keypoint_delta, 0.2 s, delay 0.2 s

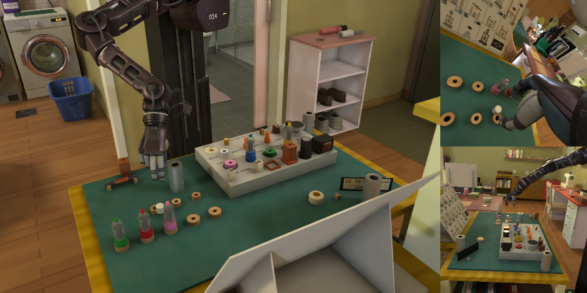R -168 506 789, 0 100 0, -7 0 -100, 46, tips 13 10 105, 20 69 106, 5 68 106, -8 34 55, -18 33 50. Base. Camera 640, -2 49 87, 100 4 0

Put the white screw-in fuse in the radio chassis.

R486562484504500503494500495t500500500i500501500m500500500r500500499l501500499 B500500500
